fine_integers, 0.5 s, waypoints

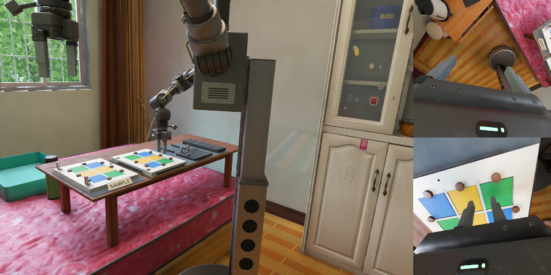R 351 -383 862, 1 0 -100, -81 59 0, 35. L 420 506 1311, 0 0 -100, 0 -100 0, 110. Base. Camera 45 1178 1337, 3 -97 -24, -100 -4 5
35125,-38321,86192,-14239,27937,-25,3550,42009,50599,131149,31411,3,-5,11000,0,0,0

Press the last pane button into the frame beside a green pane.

20904,-48531,85458,-14245,27954,12,3550,42026,50634,131128,31417,5,3,11000,-2,-1,6
